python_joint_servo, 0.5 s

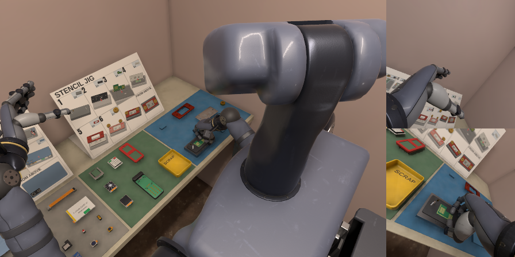R joints -8 13 21 114 22 -73 -10, 443 -373 19, 2 0 -100, 100 -6 2, 7, tips 17 31 107, 18 61 108, 6 45 65, -10 42 57, -22 41 52. L joints 32 13 -4 113 60 -52 51, 586 74 441, 18 -98 -9, -95 -15 -29, 96, tips 15 12 123, 21 -106 124, 4 -106 125, -13 -107 122, -28 -104 102. Torso joints 797. Base. Camera -1 225 824, 46 -55 -70, -77 -64 0
right.servo_j([-0.131, 0.220, 0.359, 1.982, 0.386, -1.269, -0.183])
right.gripper.move(0.007)
right.move_thumb(0.017, 0.031, 0.107)
right.move_index(0.018, 0.061, 0.108)
right.move_middle(0.006, 0.045, 0.065)
right.move_ring(-0.010, 0.042, 0.057)
right.move_little(-0.022, 0.041, 0.052)
left.servo_j([0.555, 0.221, -0.077, 1.966, 1.049, -0.914, 0.891])
left.gripper.move(0.096)
left.move_thumb(0.015, 0.012, 0.123)
left.move_index(0.021, -0.106, 0.124)
left.move_middle(0.004, -0.106, 0.125)
left.move_ring(-0.013, -0.107, 0.122)
left.move_little(-0.028, -0.104, 0.102)
torso.move(0.797)
base.move(0.000, 0.000, 0.000)

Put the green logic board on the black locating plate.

right.servo_j([-0.131, 0.220, 0.359, 1.981, 0.386, -1.269, -0.183])
right.gripper.move(0.017)
right.move_thumb(0.017, 0.025, 0.107)
right.move_index(0.017, 0.068, 0.108)
right.move_middle(0.006, 0.045, 0.072)
right.move_ring(-0.010, 0.041, 0.061)
right.move_little(-0.022, 0.039, 0.057)
